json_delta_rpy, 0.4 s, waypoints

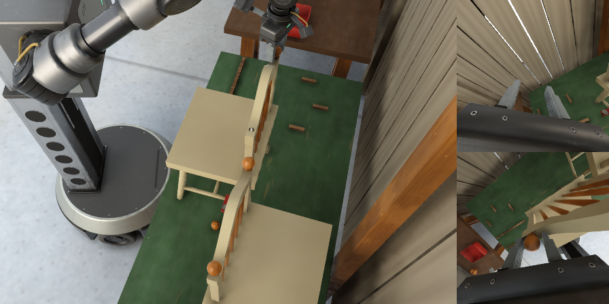R 612 -79 529, 0 0 -100, -60 -80 0, 38. L 634 142 482, 87 -27 -42, -49 -59 -64, 50. Base. Camera 468 -892 1375, 1 51 -86, 100 -1 1

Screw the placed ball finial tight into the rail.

{"right": {"position": {"x": -0.2, "y": -0.1, "z": 0.2}, "rotation": {"roll": 0.5, "pitch": 0.0, "yaw": 1.5}, "grip": 0.00}, "left": {"position": {"x": 0.1, "y": -0.2, "z": 0.0}}}
